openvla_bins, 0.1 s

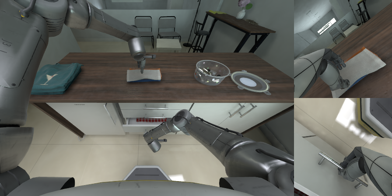R 72 332 944, 0 -51 86, 0 86 51, 0, tips 18 46 133, 25 56 136, 8 52 134, -11 57 131. L -33 -211 714, 0 58 81, 0 81 -58, 42, tips 14 -22 134, 25 -80 136, 7 -80 135, -11 -80 131. Base. Head 0 49. Camera 1379, 0 -66 -75

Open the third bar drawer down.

128 133 123 128 128 128 0 128 128 128 128 128 128 128 128 128 128 128 128 128 128 128 128 128 128 102 128 128 128 128 128 128 128 128 128 128 128 128 128 128 128 128 128
